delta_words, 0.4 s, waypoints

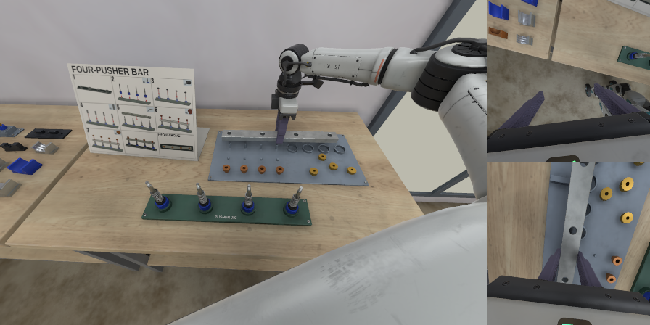R 131 432 494, 0 100 0, -3 0 -100, 40. L -526 223 73, 0 100 0, 94 0 34, 128. Base. Head -20 50. Camera 480, 0 77 64, 100 0 0

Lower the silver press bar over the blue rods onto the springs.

R left 89 up 57 near 108 tipaway 0 close 10 L near 1 tipaway 0 B500500500 E501500
